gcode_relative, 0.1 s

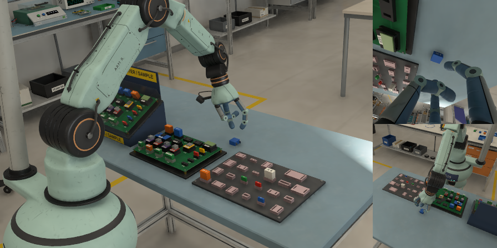R 545 -33 57, 0 -29 -96, 99 -15 4, 43, tips 0 28 102, 26 15 146, -26 15 146. Base. Camera -528 -937 740, 62 66 -43, 69 -72 -9

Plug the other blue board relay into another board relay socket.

G91 G1 X0.2 Y1.4 Z-0.3 A-2.5 B-2.7 C-6.4 S42.8
